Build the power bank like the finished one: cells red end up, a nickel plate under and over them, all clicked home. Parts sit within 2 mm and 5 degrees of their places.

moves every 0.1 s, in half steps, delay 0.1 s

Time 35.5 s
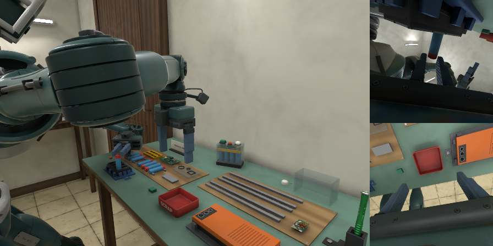C512 R486552384500600500563500422099e472502310 L431564436489509401599500489021e367541510

L498480524528512484500
L496498530532514482500
L495510535534514484500
L496514537531514484500e508458509
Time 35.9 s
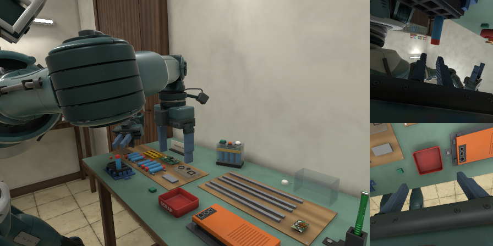C512 R486552384500600500563500422099e472502310 L430560441483528405598492481021e368532513

L497514536531514484500
L495514535532514482500
L495512535532514482500
L496512537532514482500
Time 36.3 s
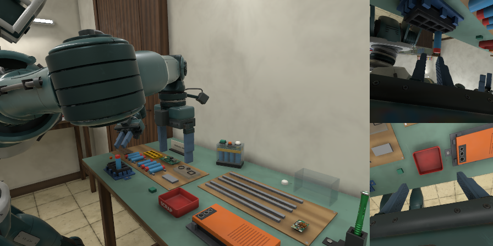C512 R486552384500600500563500422099e472502310 L429564449479554418593486467021e369522515

L496514537532514482500
L495514535534514484500
L495512535533514485500
L497512536531514484500
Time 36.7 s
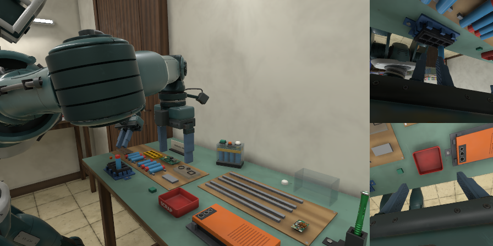C512 R486552384500600500563500422099e472502310 L428566456480572434588484456021e369517516

L496512537532514482500
L494514536532514482500e493466505
L495514535532514482500
L495512535531514484500
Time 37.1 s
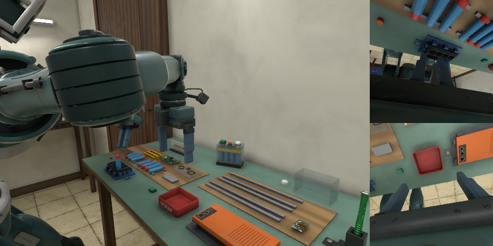C512 R486552384500600500563500422099e472502310 L427569464484588454581485443021e367511518

L497512536531514484500
L497512536532514482500
L495516535532514482500
L496518533532514482500
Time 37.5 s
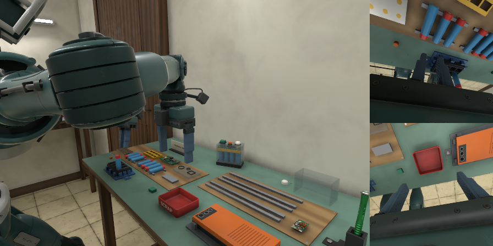C512 R486552384500600500563500422099e472502310 L426572471493597477573490432021e365506518

L497524526531512484500
L497530516531512484500
L499526507526510487500
L499512502512506494500
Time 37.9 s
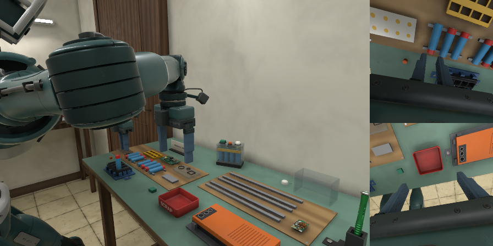C512 R486552384500600500563500422099e472502310 L426577477504600500565498424021e364504519

L500502500
hold
hold
L498510499
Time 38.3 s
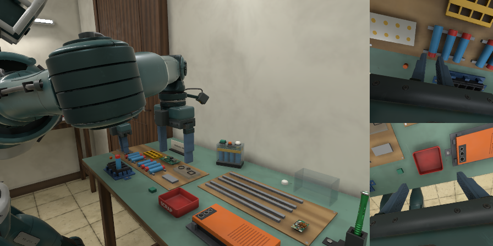C512 R486552384500600500563500422099e472502310 L426579477507600506563500422021e365504518

L500520497
L501526498
L500528500
L500520500
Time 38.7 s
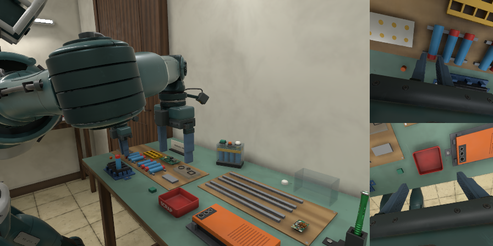C512 R486552384500600500563500422099e472502310 L426583477507600506563500422021e365506518

L500510500
hold
hold
L500500500500500500489
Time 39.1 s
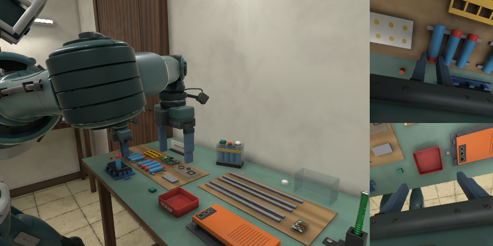C512 R486552384500600500563500422099e472502310 L426585477507600506563500422021e366508518

hold
hold
hold
L500496500
L500480500
